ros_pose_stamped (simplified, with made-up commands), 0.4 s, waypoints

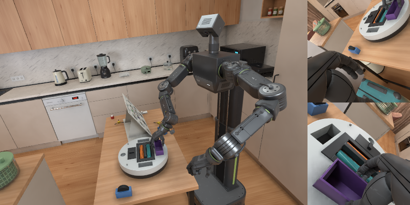R 522 85 940, 0 1 -100, 96 -27 0, 42, tips 11 11 105, 19 66 105, 5 66 104, -9 36 47, -18 35 43. L 487 496 1067, 0 0 -100, -71 70 0, 45, tips 12 -10 105, 20 -68 106, 5 -68 105, -9 -34 55, -18 -33 50. Base. Camera 803 968 1661, -28 -87 -41, -93 35 -11
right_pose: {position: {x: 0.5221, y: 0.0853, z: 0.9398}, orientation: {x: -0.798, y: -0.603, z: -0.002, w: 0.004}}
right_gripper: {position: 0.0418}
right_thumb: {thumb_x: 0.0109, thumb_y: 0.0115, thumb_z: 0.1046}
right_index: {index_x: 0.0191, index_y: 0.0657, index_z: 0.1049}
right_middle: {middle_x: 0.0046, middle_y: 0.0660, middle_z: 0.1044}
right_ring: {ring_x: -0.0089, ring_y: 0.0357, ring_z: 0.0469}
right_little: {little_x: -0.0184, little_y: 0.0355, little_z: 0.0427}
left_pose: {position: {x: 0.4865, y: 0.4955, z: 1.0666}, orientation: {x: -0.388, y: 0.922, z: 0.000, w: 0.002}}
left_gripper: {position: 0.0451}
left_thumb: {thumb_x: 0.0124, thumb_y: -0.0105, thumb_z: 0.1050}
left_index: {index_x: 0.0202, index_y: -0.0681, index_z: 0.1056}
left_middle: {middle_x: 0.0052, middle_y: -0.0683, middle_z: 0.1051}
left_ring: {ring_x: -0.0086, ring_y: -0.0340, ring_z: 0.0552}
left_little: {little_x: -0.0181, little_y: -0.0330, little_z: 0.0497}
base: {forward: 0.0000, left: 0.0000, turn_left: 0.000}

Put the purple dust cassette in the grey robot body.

right_pose: {position: {x: 0.5216, y: 0.0852, z: 0.9138}, orientation: {x: -0.798, y: -0.603, z: -0.002, w: 0.005}}
right_gripper: {position: 0.0269}
right_thumb: {thumb_x: 0.0161, thumb_y: 0.0482, thumb_z: 0.0936}
right_index: {index_x: 0.0184, index_y: 0.0482, index_z: 0.1014}
right_middle: {middle_x: 0.0045, middle_y: 0.0494, middle_z: 0.0998}
right_ring: {ring_x: -0.0091, ring_y: 0.0359, ring_z: 0.0466}
right_little: {little_x: -0.0180, little_y: 0.0355, little_z: 0.0426}
left_pose: {position: {x: 0.4874, y: 0.4956, z: 1.0660}, orientation: {x: -0.388, y: 0.922, z: 0.001, w: 0.002}}
left_gripper: {position: 0.0452}
left_thumb: {thumb_x: 0.0124, thumb_y: -0.0104, thumb_z: 0.1050}
left_index: {index_x: 0.0202, index_y: -0.0685, index_z: 0.1056}
left_middle: {middle_x: 0.0052, middle_y: -0.0682, middle_z: 0.1051}
left_ring: {ring_x: -0.0087, ring_y: -0.0340, ring_z: 0.0546}
left_little: {little_x: -0.0179, little_y: -0.0331, little_z: 0.0497}
base: {forward: 0.0002, left: 0.0001, turn_left: 0.000}
